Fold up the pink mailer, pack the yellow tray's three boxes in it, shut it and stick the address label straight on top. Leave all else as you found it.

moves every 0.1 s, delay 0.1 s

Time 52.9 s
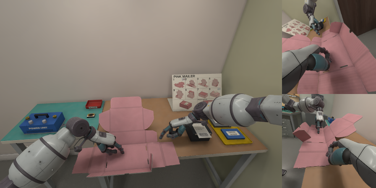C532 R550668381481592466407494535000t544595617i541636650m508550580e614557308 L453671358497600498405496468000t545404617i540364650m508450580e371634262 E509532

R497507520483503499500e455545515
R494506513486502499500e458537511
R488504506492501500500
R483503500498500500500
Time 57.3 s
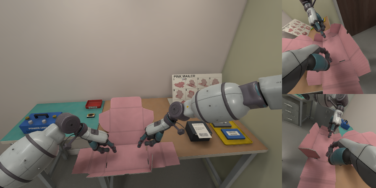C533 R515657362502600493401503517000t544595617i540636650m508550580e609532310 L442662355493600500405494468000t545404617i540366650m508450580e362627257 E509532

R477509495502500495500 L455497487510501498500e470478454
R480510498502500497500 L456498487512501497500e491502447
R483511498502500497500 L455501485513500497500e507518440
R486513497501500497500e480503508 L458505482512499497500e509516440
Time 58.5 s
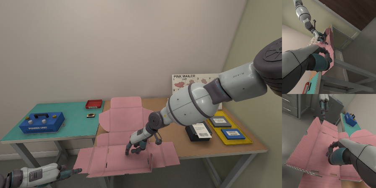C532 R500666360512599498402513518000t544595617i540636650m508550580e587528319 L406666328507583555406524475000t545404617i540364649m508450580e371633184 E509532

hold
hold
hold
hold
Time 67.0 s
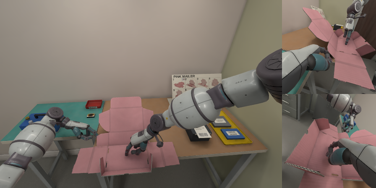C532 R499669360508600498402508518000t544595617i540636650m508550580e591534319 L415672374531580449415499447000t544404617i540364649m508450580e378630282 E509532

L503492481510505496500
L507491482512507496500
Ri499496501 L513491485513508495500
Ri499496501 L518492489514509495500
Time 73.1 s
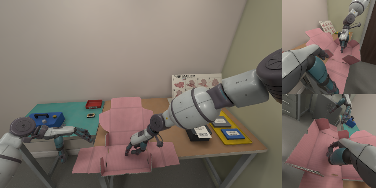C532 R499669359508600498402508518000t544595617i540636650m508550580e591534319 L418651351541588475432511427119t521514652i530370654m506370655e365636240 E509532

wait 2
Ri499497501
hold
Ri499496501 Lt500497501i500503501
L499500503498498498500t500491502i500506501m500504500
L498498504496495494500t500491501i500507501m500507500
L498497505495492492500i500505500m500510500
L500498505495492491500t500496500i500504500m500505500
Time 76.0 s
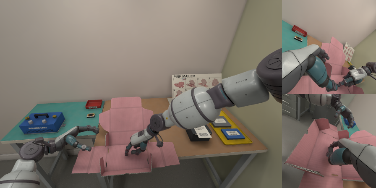C532 R499669359508600498402508518000t544595617i540636650m508550580e591533319 L435646363596527498498498400098t522501654i530383655m506382654e395657228 E509532

L516503506497495495500
L522503506498498498500
L525503505
L526504503
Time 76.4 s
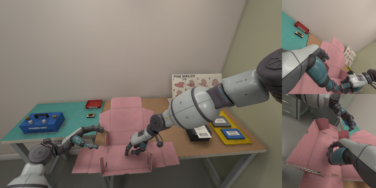C532 R499669359508600498402508518000t544595617i540636650m508550580e591533319 L442646366598520503505493400098t522501654i530383655m506382654e401660227 E509532

L520505499
L512504495
L505504491499500500500
L502504488e506502487
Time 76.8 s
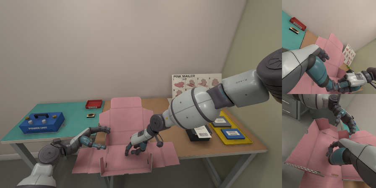C532 R499669359508600498402508518000t544595617i540636650m508550580e591533319 L451648365598520503505492400098t522501654i530383655m506382654e405661226 E509532

L501503486500500500500e506502485
L501503483501500500500
L501503482501500500500m498502500
L501503482501500500500
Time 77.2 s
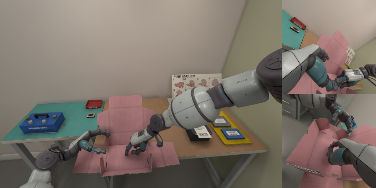C532 R499669359508600498402508518000t544595617i540636650m508550580e591534319 L452648359598520504505494400099t522501654i530383655m508381654e407662220 E509532

L502504483m497502500
L502505483498501499500
L501506485
L500507487
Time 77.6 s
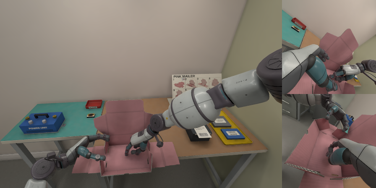C532 R499669359508600498402508518000t544595617i540636650m508550580e591534319 L453649351598520504505495400098t522501654i530383655m506383654e408662211 E509532

L500507490500500500500m498500501
L500509493504500501500t500501500i500498500m498501501
L500510495506500501500t500498500i500502500m499507500
L500509497506500500500t500494500i500506500m499511500
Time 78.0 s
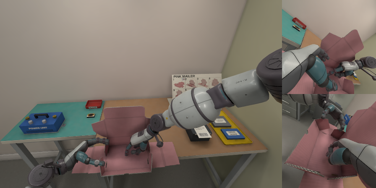C532 R499669359508600498402508518000t544595617i540636650m508550580e591533319 L453651346598521505505499400100t521501654i530382655m507379655e410662206 E509532

L500507499504501500500t499498500i500510500
L501505502t496501500i500498500m499500500
L501504504498500500500t495494500i500501500m499501500
L502504506t495487500i500504500m499504500
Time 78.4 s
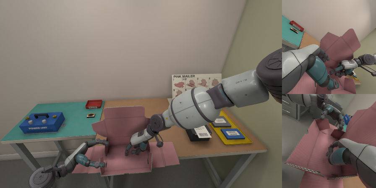C532 R499669359508600498402508518000t544595617i540636650m508550580e591534319 L453652345598521506505506400092t527499654i530388655m507384655e413662205 E509532

Ri500495501 L502504507t495484500i500509500m499505500
L502504507t495488500i500508500m498505500
L502505506t496490499i500508500m498506500
Ri500494502 L502505506500501500500t496491498i500508499m498507499
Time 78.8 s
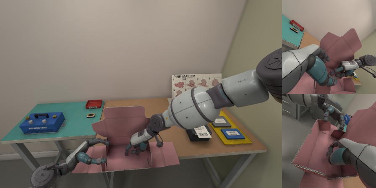C532 R499669360508600498402508518000t544595617i540636649m508550580e590533319 L454652347598521506505505400071t526484654i530395655m508390655e412663207 E509532

L502505506501501500500t497490498i500509499m498508499
Ri499493503 L502506506502500500500t497491499i500509499m498509500
L502506506503500500500t498492499i500508499m498508500
L503506506503501500500t498493499i500507499m498508500
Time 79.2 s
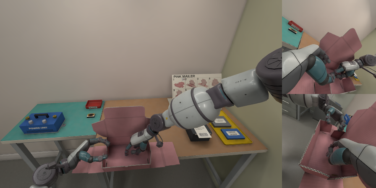C532 R499669360508600498402508518000t544595617i540636649m508550580e590533319 L454652349598521507505508400048t524472652i530406654m507400654e413663209 E509532

Ri500494502 L503506505504501500500t498493499i500507500m499507500
L503507505505501500500t498494499i500506500m499507500e503501503
L503507504507501500500t499494499i500505499m499506499e499500502
Ri500495502 L502508504507501500500t499495499i500505499m499506499e498499502
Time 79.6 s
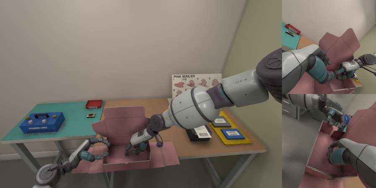C532 R499669360508600498402508518000t544595617i540636650m508550580e590533319 L455653351597521508505516401031t524463651i530415654m507408654e416664210 E509532

L501507504505500500500t499496500i500504500m499506500e498500502
Lt498497500i500503500m499505500
Lt497497500i500504500m499505500
Lt497496499i500504499m499506499
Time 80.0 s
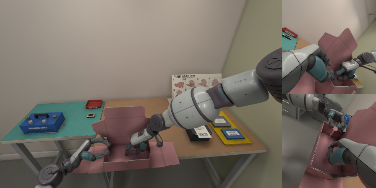C532 R499669360508600498402508518000t544595617i540636650m508550580e591533319 L455653352597521510504525403020t525457651i530421653m507413654e415664211 E509532

Lm499506499
L501507501499501500500t498497500i500503500m499506499
Lt499498500
L501508501t499498500i500502500m499506499
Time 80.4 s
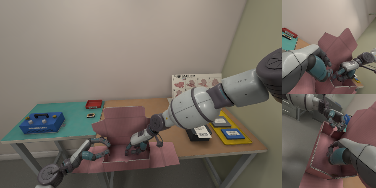C532 R499669360508600498402508518000t544595617i540636650m508550580e590533319 L455653352597521510504525403013t524453650i530425652m507415654e415664211 E509532

L501509501t499498500i500502500m499508499
Lt498498500i500502500
Li500502500
L501509500m499509498
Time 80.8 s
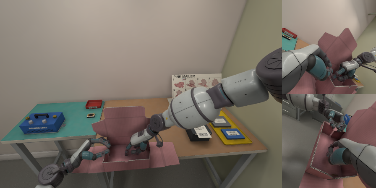C532 R499669360508600498402508518000t544595617i540636650m508550580e590533319 L455654352597521510504526404009t524450650i530428653m507415655e415664211 E509532

Lt498502500i500499500m499508498
Lt498505501i500498501m498507499
L501509501t497507502i500497501
Lt497508502i500497501
Lt497508502i500497501m498506499
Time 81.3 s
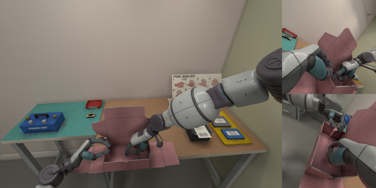C532 R499669360508600498402508518000t544595617i540636650m508550580e590533319 L455654352597521510504527404010t524451650i530426653m507415655e415664212 E509532

Lt497509502
R500506500 Li500498500
R498503500
R498498500 Lt496508502i500499500
R499492500500500496500 Lt496506502
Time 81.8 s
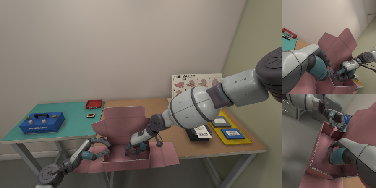C532 R499668359509600498402509518000t544595617i540635650m508550580e589532319 L455654352597521510504527404014t525454651i530423654m507415655e415664211 E509532

R501483500500501498500i500497501 Lt496504501i500502500
R504475500500501500500i500503499 Li500502500
R507474500499501501500i500504498 Lt496505501i500501500
R509475500499501501500i500504498 Lt496506501i500499500
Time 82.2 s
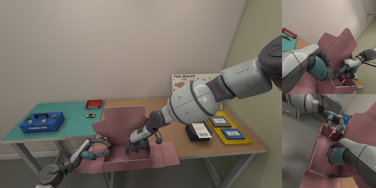C532 R500661359511599498402511519000t544595617i540632651m508550580e589524318 L455654352597521510504527404014t525454651i530424654m507416655e415664211 E509532

R514479499499503504500
R519484498499507509500 Lt496507501
R527489496499509512500 Li500499500
R534491494498510514500
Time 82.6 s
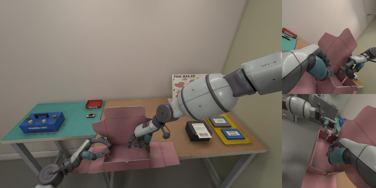C532 R505651358503600497403504525000t544595617i540636649m508550580e601521312 L456654352597521510504527404014t525454651i530423654m507416655e416664211 E509532

R536495493498511515500 Lt496506501
R535498492498511515500 Lt496504501i500502500
R533501492498510515500e563555450 Lt497503501m499506499
R530504492499510516500 Lt497502501i500502500
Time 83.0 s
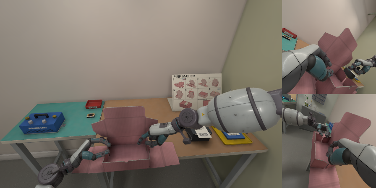C532 R519648354482598496410485540000t544595617i540636649m508550580e629534296 L455654352597521510504527404014t525454651i530423654m507416655e415664211 E509532

R530508492499511516500 Lt497503501
R530510491498512516500e538554445 Lt496505501
R529511490498511515500e530550446 Lt496506501i500499500
R527511490499511515500e524548447 Li500498500m498506498
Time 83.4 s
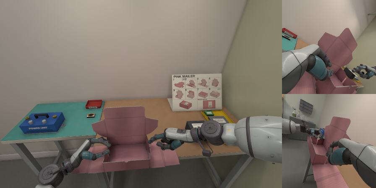C532 R531650351460591499423467554000t544595617i540636649m508550580e650558273 L455654352597521510504526404013t526454651i530425654m508416656e415664211 E509532

R525512491499511515500e518545449 Lt496507501
R523512492499510515500e512541454 Lm498505499
R520511494499510515500e508538458
R517512495499511515500e504536462 Lt496505501i500501500
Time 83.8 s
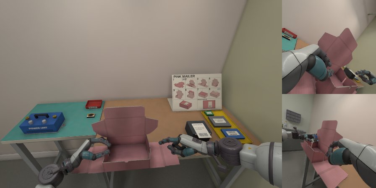C532 R543654346439579506443452566000t544595617i540636649m508550580e659580248 L455654352597521510504526404015t526455651i530423654m507416655e415664211 E509532

R515512495499511515500e501533465 Lt496504501m498506498
R514511497499511515500e499530469
R513512497499512515500e497530471
R512512497499512515500
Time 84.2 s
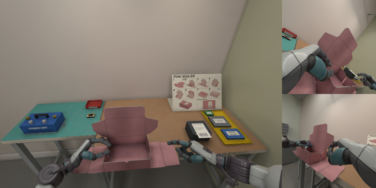C532 R549657344425565515466443575000t544595617i540636649m508550580e659592235 L455654352597521510504527404014t525454651i530424654m507416655e415664211 E509532

R511512498499511515500
R510512498499511515500
R509512498499512515500
R509513497499512516500
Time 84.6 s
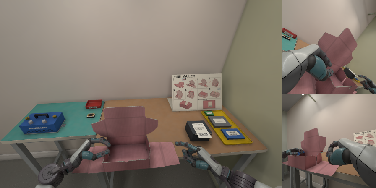C532 R553660343417550525488440579000t544595617i540636649m508550580e657601226 L455654352597521510504527404014t525454651i530424654m507416655e415664211 E509532

R507513498499512516500
R505512498499512515500e482533477
R504512498499512515500e480533477
R502512498499512515500
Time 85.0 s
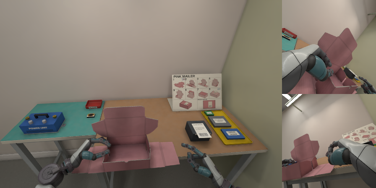C532 R556664343413531539515442580000t544595617i540636649m508550580e651613216 L455654352597521510504527404014t525454651i530424654m507416655e415664211 E509532

R501512499499510514500
R500508500499506509500
hold
Lt496505501
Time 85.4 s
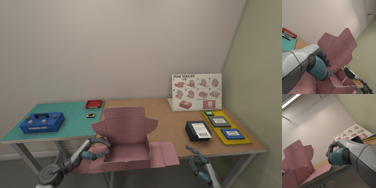C532 R558667342415516550536448577000t544595617i540636649m508550580e644624210 L455654352597521510504527404014t525454651i530424654m507416655e415664212 E509532

R499501501500501500500
R500501501
hold
hold
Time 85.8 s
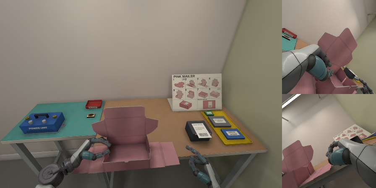C532 R557667342415515551537448577000t544595617i540636649m508550580e644624209 L455654352597521510504527404014t525454651i530424654m507416655e415664212 E509532

hold
R499501502
R499502503
R499502503
hold
